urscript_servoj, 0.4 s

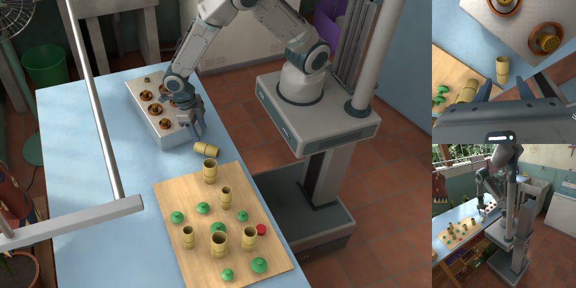R joints -13 36 -20 120 30 45 7, 434 16 895, -24 18 -95, -61 -80 0, 53. Torso joints 567. Base. Camera 712 947 1896, -23 -63 -74, -94 34 0
servoj([-0.2262, 0.6323, -0.3422, 2.1026, 0.5263, 0.7814, 0.1297])
rq_move(131)
set_torso([0.567])
set_base([0.000, 0.000, 0.0000])

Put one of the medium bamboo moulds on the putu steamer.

servoj([-0.1701, 0.7257, -0.2843, 2.1015, 0.6347, 0.7358, 0.1160])
set_base([0.000, 0.000, -0.0003])
